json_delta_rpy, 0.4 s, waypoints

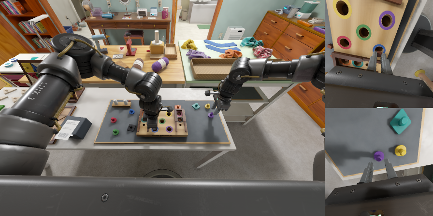R 522 -317 78, 0 0 -100, 100 1 0, 32. L 406 52 82, 0 0 -100, -100 -2 0, 12. Base. Head 1 53. Camera 125 1 625, 60 1 -80, 2 -100 0

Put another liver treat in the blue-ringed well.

{"right": {"position": {"x": -0.1, "y": 0.0, "z": 0.2}}, "left": {"position": {"x": -0.3, "y": -0.3, "z": -15.7}, "rotation": {"roll": 0.5, "pitch": 0.0, "yaw": -0.5}, "grip": 0.10}}
